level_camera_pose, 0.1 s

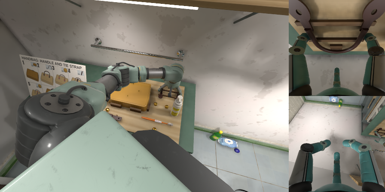R 525 271 61, 31 79 53, -76 -13 63, 38, tips 0 -27 147, 23 13 146, -23 13 146. L 180 647 567, 12 90 41, -95 22 -20, 142, tips 0 82 147, 71 -41 146, -71 -41 146. Base. Head 42 53. Camera 696, 0 80 60, 100 0 0
R631568265531579553424487563038t500500500i500500500m500500500 L545662392512590541405522480142t500500500i500500500m500500500 B500500500 E500500

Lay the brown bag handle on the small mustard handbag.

R631568265530579553424487563038m501501500 Lt500495501i490506503 E499500
